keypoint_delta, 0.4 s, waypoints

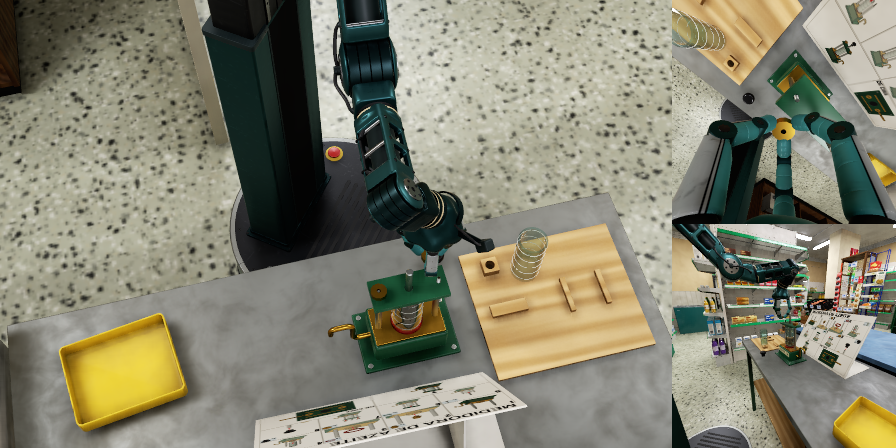R 103 1420 719, 0 100 0, -88 0 -47, 21, tips 0 -19 151, 16 9 152, -16 9 152. Base. Camera 1668, -3 88 48, 100 4 0

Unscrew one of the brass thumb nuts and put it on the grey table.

R466508562491500483512501520t500512495i482490490m517490490 B500500500
